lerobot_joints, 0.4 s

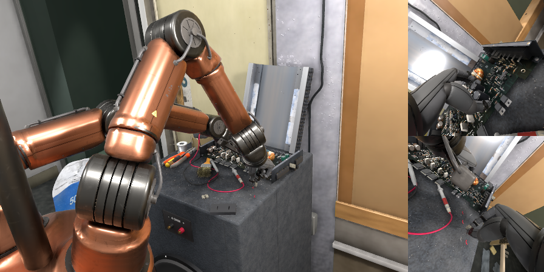R joints -16 47 -50 118 -52 -25 75, 487 -297 37, 4 28 -96, 88 -47 -10, 0, tips 13 32 104, 14 45 105, 5 38 53, -8 36 47. L joints -35 92 -16 36 6 15 -8, 638 -257 27, 16 -12 -98, -79 58 -20, 40, tips 13 -13 104, 19 -64 105, 5 -66 105, -8 -36 47. Torso joints 8. Camera -396 -509 579, 85 34 -39, 33 -94 -10
{"right_j1.pos": -16.4, "right_j2.pos": 46.7, "right_j3.pos": -49.5, "right_j4.pos": 118.1, "right_j5.pos": -52.2, "right_j6.pos": -24.9, "right_j7.pos": 75.0, "right_grip.pos": 0, "right_thumb_x.pos": 12.6, "right_thumb_y.pos": 32.1, "right_thumb_z.pos": 104.4, "right_index_x.pos": 13.7, "right_index_y.pos": 45.2, "right_index_z.pos": 105.2, "right_middle_x.pos": 5.3, "right_middle_y.pos": 37.8, "right_middle_z.pos": 52.8, "right_ring_x.pos": -8.3, "right_ring_y.pos": 35.9, "right_ring_z.pos": 47.2, "left_j1.pos": -34.6, "left_j2.pos": 92.0, "left_j3.pos": -15.7, "left_j4.pos": 36.4, "left_j5.pos": 5.8, "left_j6.pos": 14.6, "left_j7.pos": -8.1, "left_grip.pos": 50, "left_thumb_x.pos": 12.9, "left_thumb_y.pos": -12.5, "left_thumb_z.pos": 104.1, "left_index_x.pos": 19.5, "left_index_y.pos": -64.4, "left_index_z.pos": 105.1, "left_middle_x.pos": 4.7, "left_middle_y.pos": -66.3, "left_middle_z.pos": 105.0, "left_ring_x.pos": -8.5, "left_ring_y.pos": -36.5, "left_ring_z.pos": 46.7, "t1.pos": 8.3}

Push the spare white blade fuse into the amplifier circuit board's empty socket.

{"right_j1.pos": -15.7, "right_j2.pos": 49.9, "right_j3.pos": -49.3, "right_j4.pos": 117.6, "right_j5.pos": -49.0, "right_j6.pos": -27.1, "right_j7.pos": 73.5, "right_grip.pos": 0, "right_thumb_x.pos": 13.6, "right_thumb_y.pos": 40.3, "right_thumb_z.pos": 101.7, "right_index_x.pos": 14.7, "right_index_y.pos": 37.0, "right_index_z.pos": 102.2, "right_middle_x.pos": 5.3, "right_middle_y.pos": 37.9, "right_middle_z.pos": 52.8, "right_ring_x.pos": -8.3, "right_ring_y.pos": 36.0, "right_ring_z.pos": 47.2, "left_j1.pos": -34.5, "left_j2.pos": 92.7, "left_j3.pos": -15.9, "left_j4.pos": 36.2, "left_j5.pos": 5.9, "left_j6.pos": 14.6, "left_j7.pos": -7.8, "left_grip.pos": 31, "left_thumb_x.pos": 16.9, "left_thumb_y.pos": -37.7, "left_thumb_z.pos": 98.1, "left_index_x.pos": 17.5, "left_index_y.pos": -50.1, "left_index_z.pos": 102.2, "left_middle_x.pos": 4.9, "left_middle_y.pos": -52.9, "left_middle_z.pos": 101.9, "left_ring_x.pos": -8.5, "left_ring_y.pos": -36.6, "left_ring_z.pos": 46.7, "t1.pos": 8.1}
